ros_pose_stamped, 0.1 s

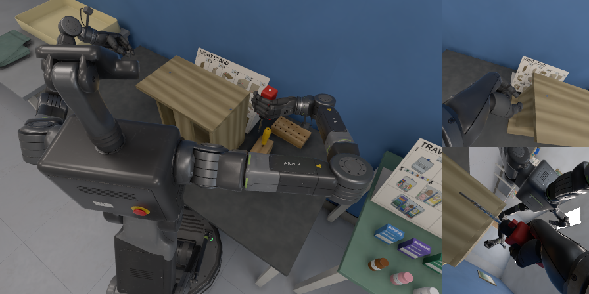R 351 -323 421, 60 80 -2, -80 60 -5, 0, tips 17 40 119, 21 54 123, 5 41 117, -12 46 118, -27 64 109. L 550 212 403, -25 -77 -59, -96 13 25, 5, tips 15 -33 125, 16 -62 126, 7 -44 74, -9 -40 66, -22 -39 59. Base. Camera -297 -298 1050, 56 8 -83, 15 -99 0
right_pose: {position: {x: 0.3511, y: -0.3235, z: 0.4213}, orientation: {x: -0.337, y: 0.631, z: 0.296, w: 0.633}}
right_gripper: {position: 0.0000}
right_thumb: {thumb_x: 0.0175, thumb_y: 0.0402, thumb_z: 0.1195}
right_index: {index_x: 0.0205, index_y: 0.0543, index_z: 0.1225}
right_middle: {middle_x: 0.0050, middle_y: 0.0407, middle_z: 0.1171}
right_ring: {ring_x: -0.0120, ring_y: 0.0459, ring_z: 0.1184}
right_little: {little_x: -0.0274, little_y: 0.0635, little_z: 0.1093}
left_pose: {position: {x: 0.5502, y: 0.2118, z: 0.4027}, orientation: {x: 0.628, y: -0.633, z: 0.204, w: 0.403}}
left_gripper: {position: 0.0050}
left_thumb: {thumb_x: 0.0152, thumb_y: -0.0326, thumb_z: 0.1246}
left_index: {index_x: 0.0155, index_y: -0.0616, index_z: 0.1256}
left_middle: {middle_x: 0.0065, middle_y: -0.0436, middle_z: 0.0744}
left_ring: {ring_x: -0.0095, ring_y: -0.0401, ring_z: 0.0655}
left_little: {little_x: -0.0216, little_y: -0.0390, little_z: 0.0593}
base: {forward: 0.0000, left: 0.0000, turn_left: 0.000}

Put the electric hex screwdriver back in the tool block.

right_pose: {position: {x: 0.3522, y: -0.3254, z: 0.3569}, orientation: {x: -0.341, y: 0.632, z: 0.295, w: 0.630}}
right_thumb: {thumb_x: 0.0206, thumb_y: 0.0753, thumb_z: 0.0984}
right_index: {index_x: 0.0195, index_y: 0.0314, index_z: 0.1128}
right_middle: {middle_x: 0.0050, middle_y: 0.0392, middle_z: 0.1163}
right_ring: {ring_x: -0.0118, ring_y: 0.0448, ring_z: 0.1179}
right_little: {little_x: -0.0259, little_y: 0.0618, little_z: 0.1091}
left_pose: {position: {x: 0.5501, y: 0.2119, z: 0.4027}, orientation: {x: 0.628, y: -0.633, z: 0.204, w: 0.404}}
left_gripper: {position: 0.0054}
left_index: {index_x: 0.0154, index_y: -0.0619, index_z: 0.1250}
left_middle: {middle_x: 0.0065, middle_y: -0.0436, middle_z: 0.0745}
left_ring: {ring_x: -0.0094, ring_y: -0.0401, ring_z: 0.0656}
left_little: {little_x: -0.0215, little_y: -0.0390, little_z: 0.0594}
base: {forward: 0.0000, left: -0.0001, turn_left: 0.000}
